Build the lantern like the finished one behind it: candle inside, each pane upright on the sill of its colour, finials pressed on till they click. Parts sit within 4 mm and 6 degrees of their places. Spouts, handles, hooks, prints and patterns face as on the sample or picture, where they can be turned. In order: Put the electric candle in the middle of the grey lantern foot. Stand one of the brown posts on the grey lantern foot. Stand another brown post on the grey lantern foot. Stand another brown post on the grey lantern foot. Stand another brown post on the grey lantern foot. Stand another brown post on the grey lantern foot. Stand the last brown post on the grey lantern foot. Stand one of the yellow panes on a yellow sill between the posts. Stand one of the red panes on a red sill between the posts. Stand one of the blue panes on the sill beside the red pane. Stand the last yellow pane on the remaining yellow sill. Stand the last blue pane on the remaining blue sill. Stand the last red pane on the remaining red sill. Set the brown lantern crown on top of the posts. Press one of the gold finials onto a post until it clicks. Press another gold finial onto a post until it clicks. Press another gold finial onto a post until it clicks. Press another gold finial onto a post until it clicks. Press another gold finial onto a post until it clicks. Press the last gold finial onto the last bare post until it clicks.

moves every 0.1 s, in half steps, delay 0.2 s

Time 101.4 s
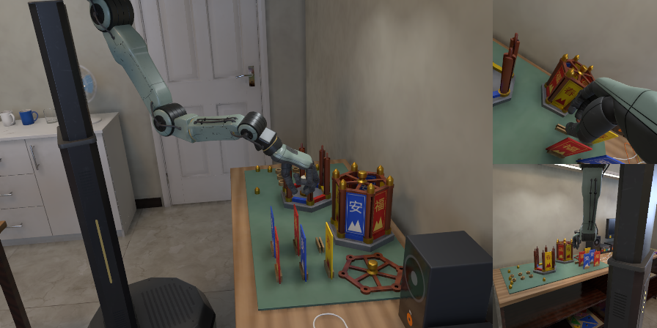C522 R532643537507600500600493496019t519537648i531575650m508576649r486548580e429589583

R492506477498496500500
R497502490500498500500
hold
hold
hold
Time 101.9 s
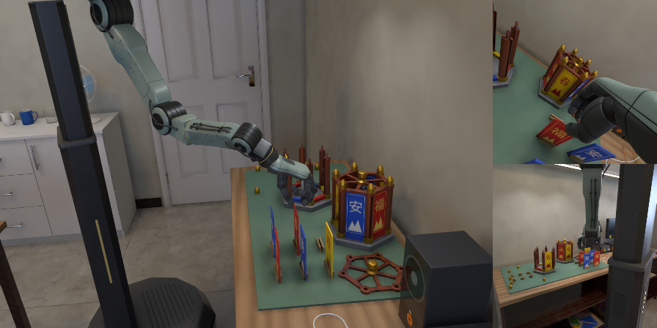C522 R530646529508600501600492502019t519537649i531575650m508576649r486548580e430587578

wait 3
R498506500
R496514498
R494526499
R496534498t500502500i500499500m500499500
R498532500t500505500i500495500m500496500
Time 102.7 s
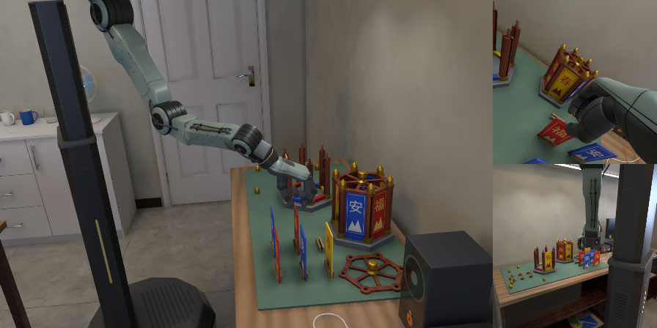C522 R529648528508600500600492502019t519537649i531575650m508576649r486548580e430587578

R500524500
R500514500t500504500i500495500m500496500
R500506500t500504500i500495500m500496500
Rt500504500i500495500m500496500
Rt500504500i500495500m500495500
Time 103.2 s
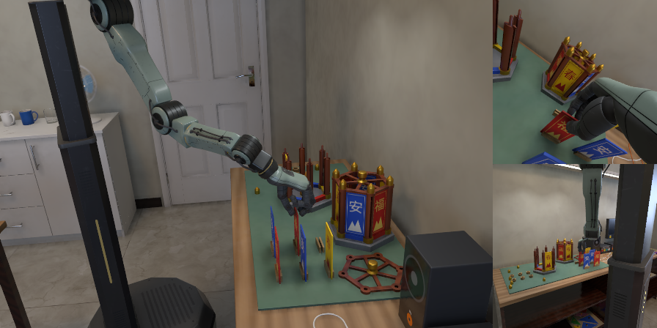C522 R529654528508600500600492502009t520542649i531570650m508571650r486548580e430587578

Rt500504500i500495500m500495500
Rt499500500i499497500m500495500
Rt500501500m500499500
Rt501511496i498495498m500497498r500500498
Rt502521492i498491496m499494496r500500496
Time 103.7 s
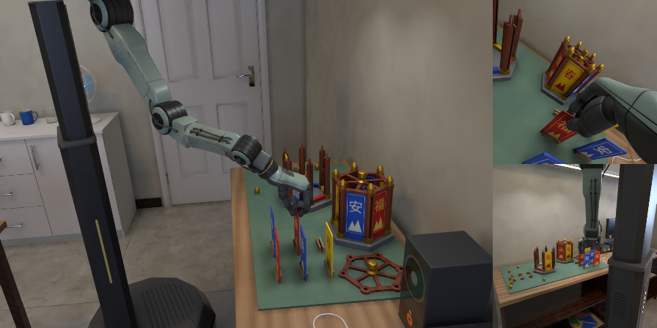C522 R529654528508600500600492502001t519544649i531564651m508565650r486548580e430587578

Rt503527489i498488495m499490494
R500498500t503525490r500500496
R500488500i497488495m499489495r500500497
R500476500r500500497
R500454502r500501497
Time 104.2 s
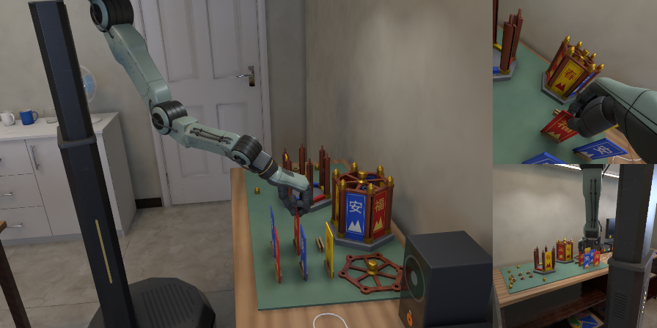C522 R529654528508600500600492502000t520547648i531564650m508565649r486548575e430587578

R499432506500502500500
R496416516500506500500r500501497
R491412531500508500500
R487420549500512500500r500501497
R482434564500518500500
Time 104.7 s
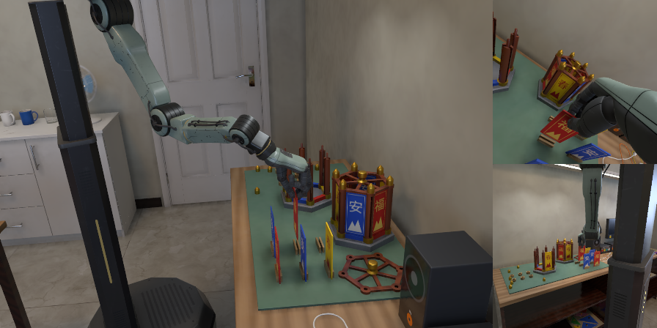C522 R528635532509600500600491498000t519547648i531564650m508565649r486550570e427590582

R479440576500522502500
R478442584500524502500r500501499
R476442587500524500500
R476444589502524500500
R478444588502524502500
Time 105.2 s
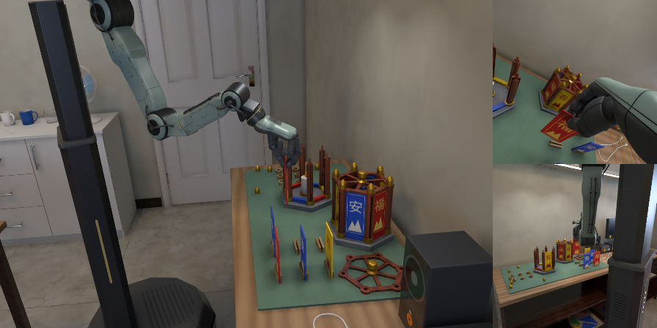C522 R522618552509600497597491478000t519547648i531564650m508565649r486551568e419597596

R480446588502524502500
R487450592500526502500
R497454597500528502500
R508462602502528502500
R520472603502528502500
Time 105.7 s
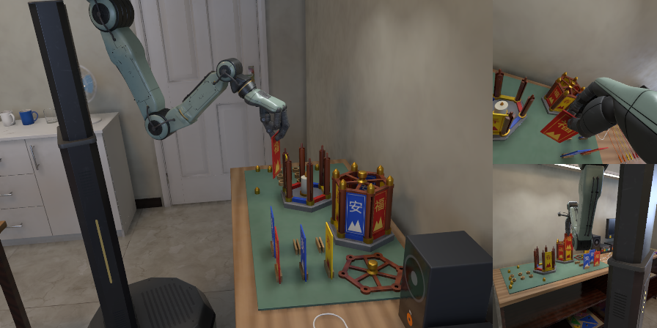C522 R518603577508600496589491455000t519547648i531564650m508565649r486551568e417599607

R532480601500530502500
R540488599500530500500
R546494598500528500500
R547498596500528500500
R547500592500526500500
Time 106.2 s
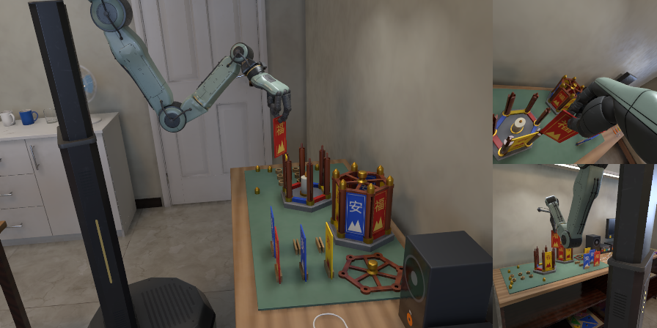C522 R526599604506600494573491432000t519547648i531564650m508565649r486551568e429595619

R547500588502526500500
R539498577502522500500
R532498559500518500500
R522500540500512500500
R513500527502508500500
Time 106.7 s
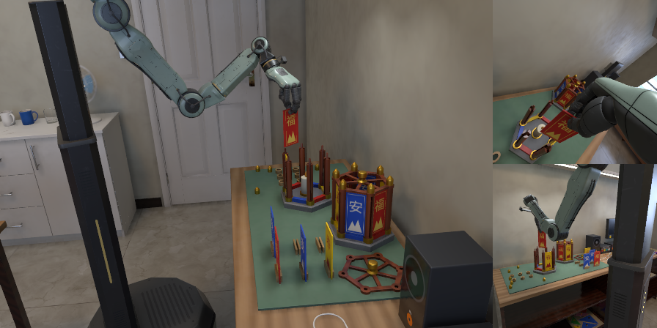C522 R538599626504600493555491417000t519547648i531564650m508565649r486551568e443586632

R505498514
hold
hold
hold
hold
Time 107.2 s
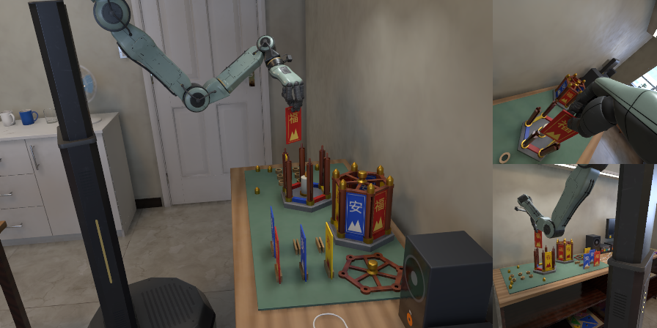C522 R540599630504600493552492415000t519547648i531564650m508565649r486551568e445584635

Rt502523491
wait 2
R498508498500502500500
R498518496
R500528496500502500500
R500536498
R500536500
